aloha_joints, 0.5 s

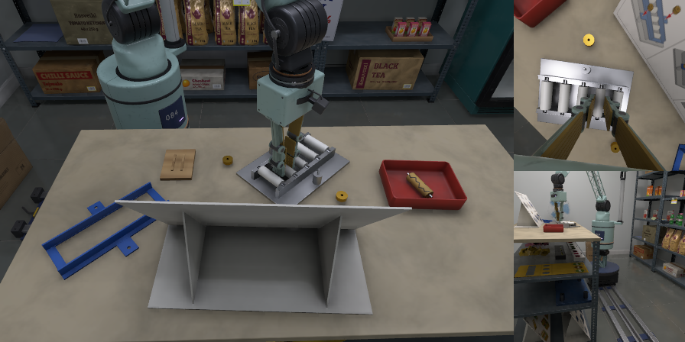R joints 15 32 109 0 39 -3, 719 -186 901, 0 0 -100, -22 -98 0, 23. Torso joints 18. Base. Camera 997 -743 1495, -38 59 -71, 84 55 1
[0.264, 0.555, 1.901, 0.001, 0.686, -0.044, 0.13, 0.018, 0.000, 0.000, 0.000]

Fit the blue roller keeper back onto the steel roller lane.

[0.264, 0.555, 1.901, 0.001, 0.686, -0.045, 0.21, 0.018, 0.000, 0.000, 0.000]
